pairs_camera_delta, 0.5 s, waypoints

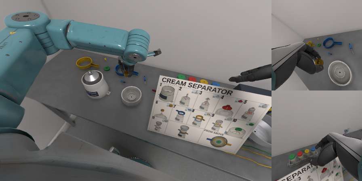R 342 -47 355, -26 3 96, 90 -34 26, 26, tips 15 19 124, 15 75 126, 7 44 74. L -41 -86 524, 0 60 80, 55 67 -50, 22, tips 15 -27 124, 24 -64 126, 6 -64 125. Base. Head 20 53. Camera 591, 0 -60 -80

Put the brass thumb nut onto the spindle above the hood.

R: position x=+0 y=+0 z=+0 grip=-1 thumb thumb_x=+1 thumb_y=+0 thumb_z=+0 middle middle_x=+0 middle_y=-1 middle_z=+0 | L: position x=-121 y=-26 z=+23 rotation rx=-0.1 ry=-12.1 rz=-16.7 grip=-15 thumb thumb_x=-1 thumb_y=-12 thumb_z=-3 index index_x=-1 index_y=+5 index_z=-1 middle middle_x=+1 middle_y=+6 middle_z=-2
